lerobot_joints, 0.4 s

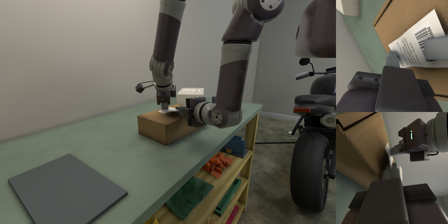R joints -50 77 39 60 67 -79 -93, 489 7 99, 94 -28 -17, 16 -6 99, 4. L joints -12 66 20 72 -64 -24 -59, 583 -4 94, 42 -46 -78, -51 59 -62, 0. Torso joints 904. Base. Camera 90 497 285, 66 -69 -30, -73 -68 -2
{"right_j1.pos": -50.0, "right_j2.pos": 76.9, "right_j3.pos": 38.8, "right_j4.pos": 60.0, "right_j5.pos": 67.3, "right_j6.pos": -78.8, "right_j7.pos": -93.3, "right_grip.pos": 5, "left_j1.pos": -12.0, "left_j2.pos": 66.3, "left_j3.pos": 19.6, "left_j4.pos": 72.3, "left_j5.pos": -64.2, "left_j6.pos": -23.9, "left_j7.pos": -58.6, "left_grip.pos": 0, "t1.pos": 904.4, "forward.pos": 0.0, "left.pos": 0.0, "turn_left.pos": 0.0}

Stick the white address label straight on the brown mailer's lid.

{"right_j1.pos": -50.1, "right_j2.pos": 76.8, "right_j3.pos": 38.8, "right_j4.pos": 60.1, "right_j5.pos": 67.4, "right_j6.pos": -78.7, "right_j7.pos": -93.4, "right_grip.pos": 21, "left_j1.pos": -12.0, "left_j2.pos": 67.0, "left_j3.pos": 19.5, "left_j4.pos": 71.9, "left_j5.pos": -64.3, "left_j6.pos": -23.6, "left_j7.pos": -58.3, "left_grip.pos": 0, "t1.pos": 903.8, "forward.pos": 0.1, "left.pos": 0.0, "turn_left.pos": 0.0}
